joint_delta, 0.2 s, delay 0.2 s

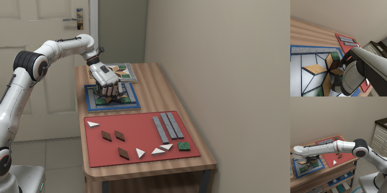R joints -71 43 61 -69 105 76, 408 588 24, 0 0 -100, 84 -55 0, 19, tips 24 38 155, 24 93 156, 9 64 89, -14 60 80, -31 60 73. Torso joints 378. Base. Camera 520 -858 891, 4 86 -50, 100 -1 6

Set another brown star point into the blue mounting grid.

R506470525503491487499t500501500i499502501m500498509r500497507l501496505 B500500500
